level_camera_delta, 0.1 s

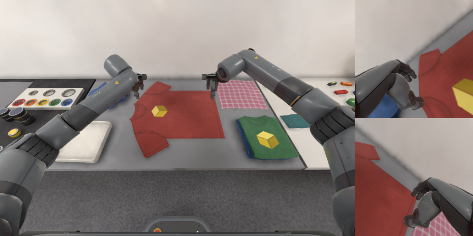R 174 475 578, 0 100 -1, -1 1 100, 55, tips 17 11 124, 27 81 125, 6 82 125, -16 81 121. L -197 469 570, 0 100 0, 0 0 -100, 54, tips 17 -12 124, 27 -81 125, 6 -83 125, -16 -81 121. Base. Head 0 50. Camera 1328, 0 77 64, 100 0 0

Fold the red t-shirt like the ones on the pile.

R505522507500500500493t500504500i499497500m500497500r500498500 L505523512501500500488t500497500i500503500m500504500r500503500 B500500500
